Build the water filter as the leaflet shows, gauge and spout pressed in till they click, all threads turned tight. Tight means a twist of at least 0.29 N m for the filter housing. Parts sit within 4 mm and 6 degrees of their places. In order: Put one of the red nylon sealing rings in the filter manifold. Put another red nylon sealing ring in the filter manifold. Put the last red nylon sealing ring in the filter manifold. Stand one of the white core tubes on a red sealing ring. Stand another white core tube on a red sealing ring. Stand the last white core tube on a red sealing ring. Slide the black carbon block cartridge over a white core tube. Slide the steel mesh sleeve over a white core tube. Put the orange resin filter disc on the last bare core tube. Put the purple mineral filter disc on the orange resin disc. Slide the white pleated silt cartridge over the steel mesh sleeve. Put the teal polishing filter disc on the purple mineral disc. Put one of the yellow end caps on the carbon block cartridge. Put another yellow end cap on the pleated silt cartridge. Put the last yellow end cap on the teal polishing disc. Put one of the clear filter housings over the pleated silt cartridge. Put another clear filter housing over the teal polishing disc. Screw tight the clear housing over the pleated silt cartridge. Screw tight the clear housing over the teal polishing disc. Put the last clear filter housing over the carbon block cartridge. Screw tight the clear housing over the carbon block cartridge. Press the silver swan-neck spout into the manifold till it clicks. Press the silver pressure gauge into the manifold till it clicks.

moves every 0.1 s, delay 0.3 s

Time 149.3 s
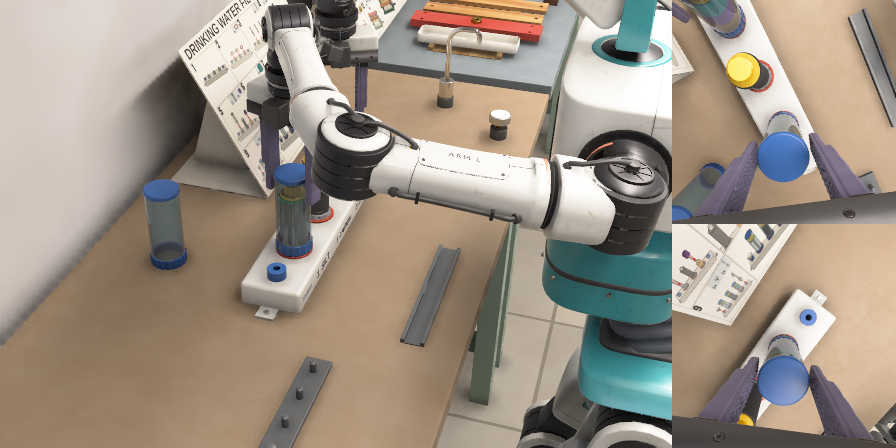C534 R502703616500600500597500526066e570624647 L485703566500600500586500449066e506645494

R500500500500446500500e499505502 L499500500500446500500
R500500500500446500500 L500500500500446500500
R500500500500446500500 L500500500500446500500
R500500500500446500500 L500500500500446500500
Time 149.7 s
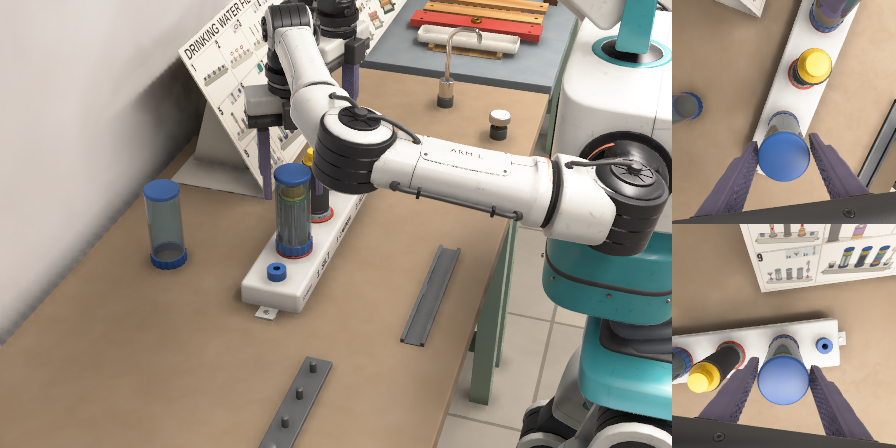C534 R502703616500600500546500589066e570629649 L485703566500600500596500528066e506643494

R500500500500446500500 L500500500500446500500
R500501500500446500500 L500500500500446500500
R500500500500447500500e500504502 L500500500500446500500
R500500500500447500500 L500500500500446500500
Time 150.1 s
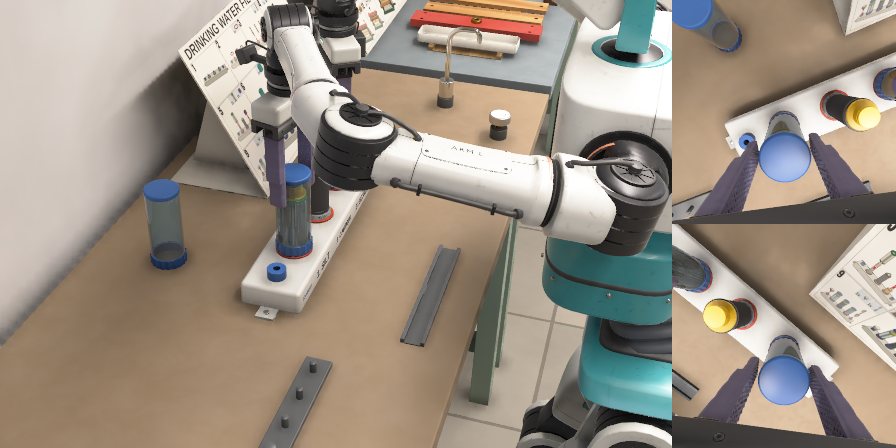C534 R502703616500600500466500594066e569632650 L485703566500600500544500590066e506642494

R500500500500446500500 L500500500499446500500
R500500500500449500500 L500500500499450500500
R500500500500469500500 L500499501500469500500
R500500500500490500500 L500500500
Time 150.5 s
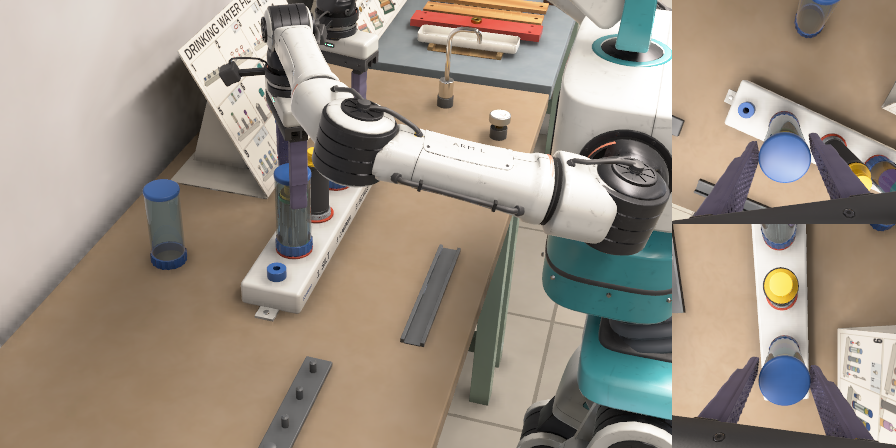C534 R502703616500600500408500540066e569634651 L485703566500600500464500593066e506640494

hold
R500500500500500500480 L500500500500500500480
L500500500
R500500500
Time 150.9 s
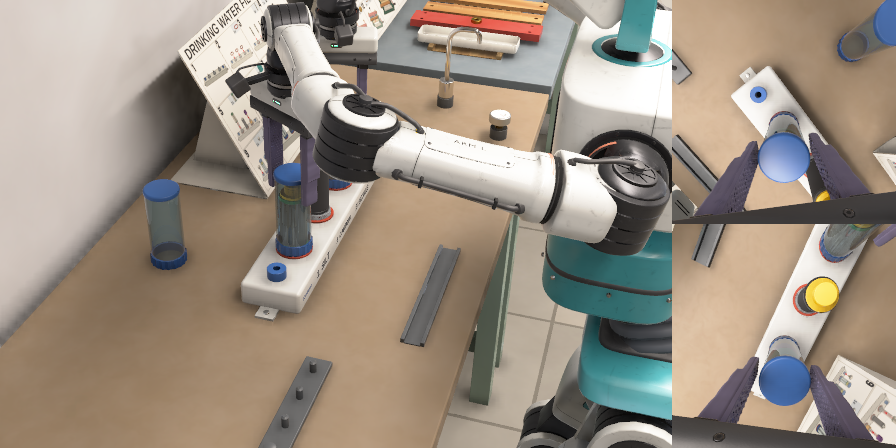C534 R502703616500600500400500502066e569636652 L485703566500600500432500573066e507639494

hold
hold
hold
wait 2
R501500500500504499500 L500500500500504500500
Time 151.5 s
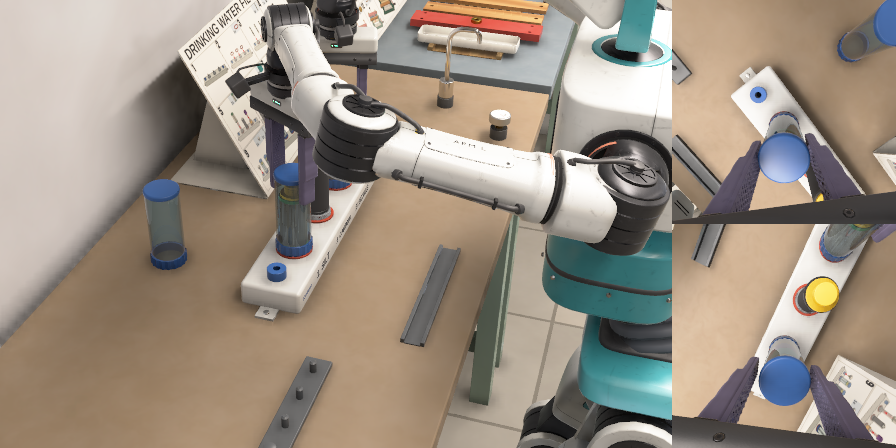C534 R502703616500600500400500502062e569636652 L485703566500600500432500573056e507639494

R501500500500523499500 L500500500500523500500
R501500500500543499500e502492498 L500500500500543500500
R501500500500552499500 L500500500500552500500
R501500500500554499500 L501500500500554500500
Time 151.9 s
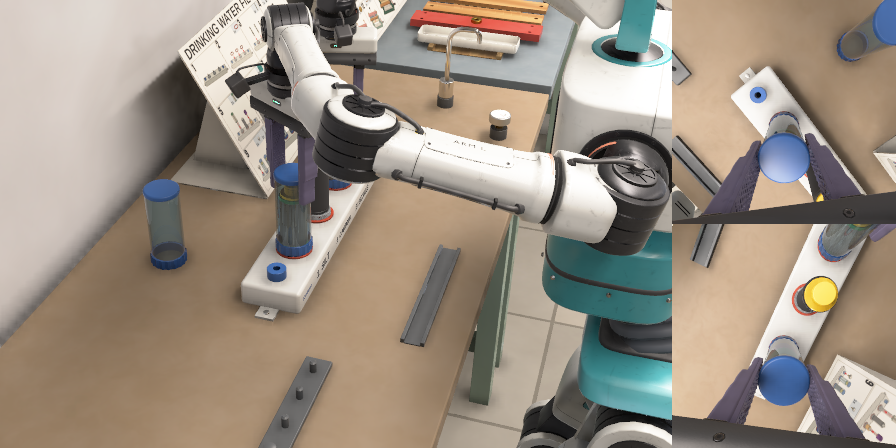C534 R502703616500600500400500505055e569636652 L485703566500600500434500575056e507639494

R501500500500554499500 L501500500500555500500
R501500500500554500500 L501500499500554500500
R501500500500554500500 L501500499500554500500
R501500500499554500500e501491497 L501500499500554500500
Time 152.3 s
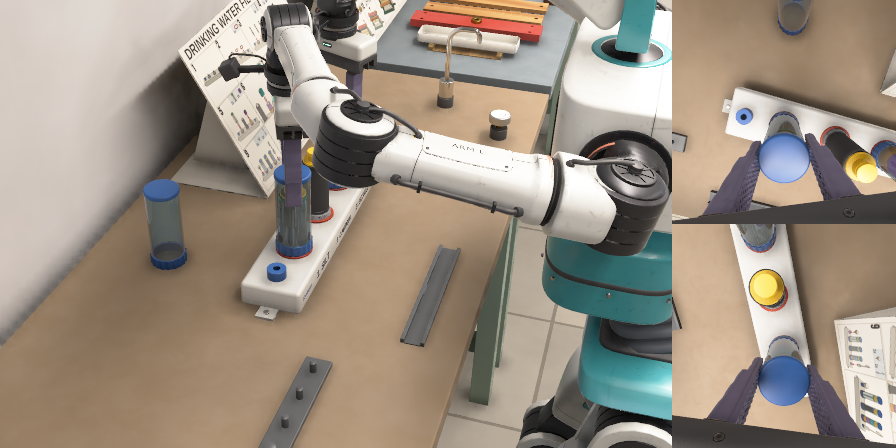C534 R502703616500600500428500570055e569633651 L485703566500600500500500600056e506641494

R501500500499554500500 L500500499500554500500
R501500500499554500500 L500500499500554500500e500500499
R501500500499555500500 L500500499500554500500
R500500500499555500500 L500500498500554500500
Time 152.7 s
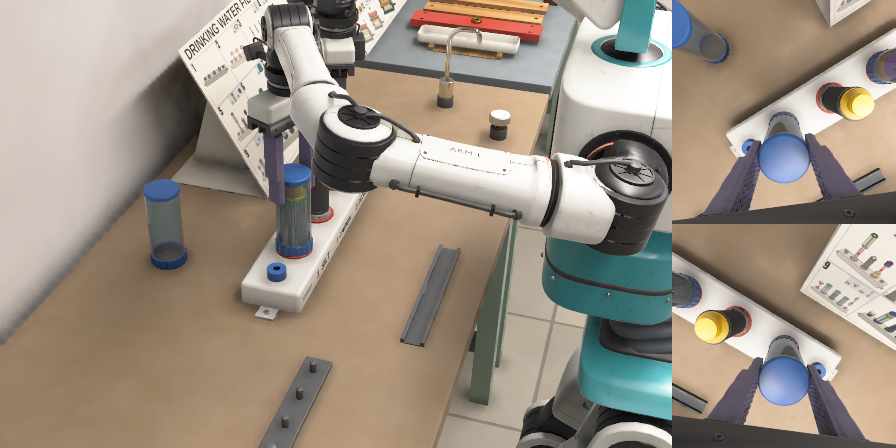C534 R502703616500600500503500600055e569630650 L485703567500600500574500568056e506643495

R500500500499554500500 L500500498500554500500
R501500500499554500500 L500500498500554500500
R501500500500554500500e502490496 L500500499500554500500
R501500500500554501500 L499500499500554500500
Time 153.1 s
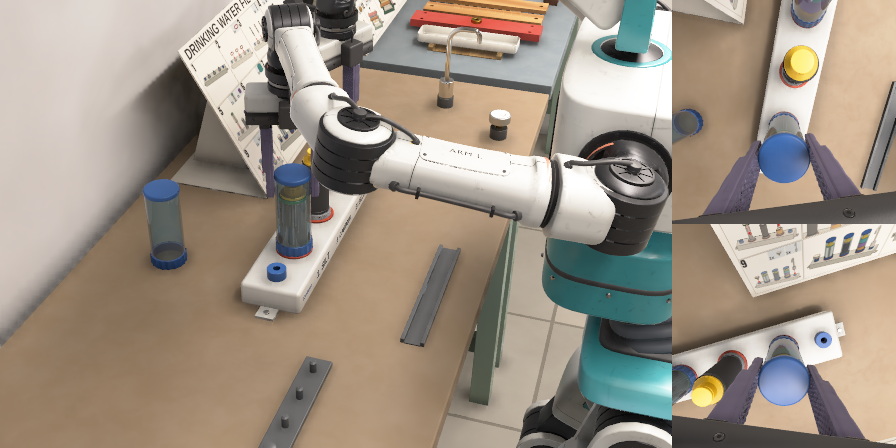C534 R502703616500600500576500566055e569627648 L485703567500600500600500492056e506643495

R500500500500554501500 L499500499500554500500
R501500500500550501500 L499500499500550500500
R501500500500531501500 L499500499500531500500
R501500500500511500500
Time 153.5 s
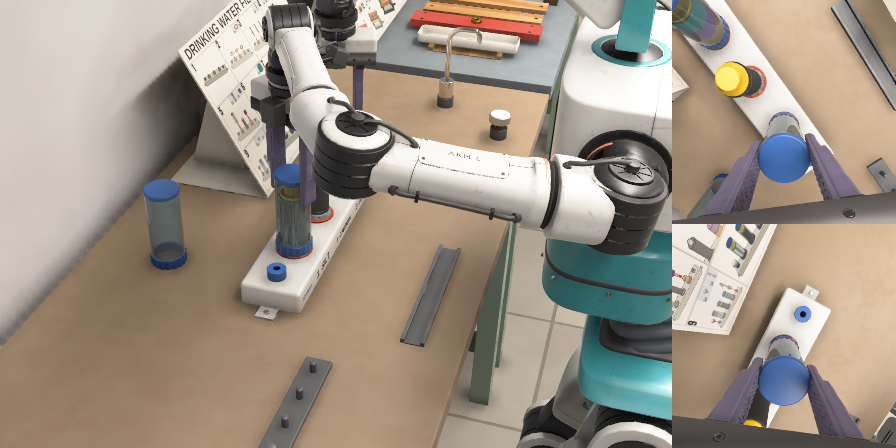C534 R502703616500600500599500489055e570624646 L485703567500600500561500421056e506645495

R501500500500504500500
hold
R501500500500503500513 L499500499500503500513
hold
